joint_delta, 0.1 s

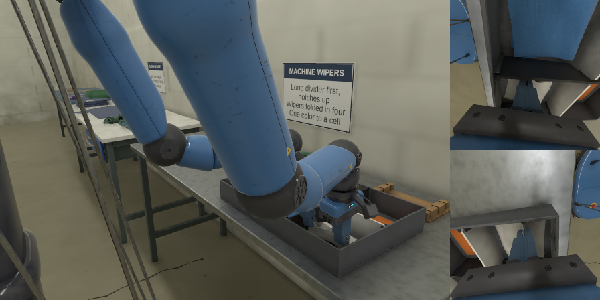R joints -23 22 66 0 -77 -68, 563 -12 66, 16 7 -98, -99 -1 -17, 3. L joints -9 16 74 12 -78 -82, 560 92 65, 16 -24 -96, 99 2 16, 2. Torso joints 816. Base. Camera -21 -483 512, 47 83 -29, 86 -51 -5

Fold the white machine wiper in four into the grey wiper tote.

R501501496500502499497 L500501495497503500498
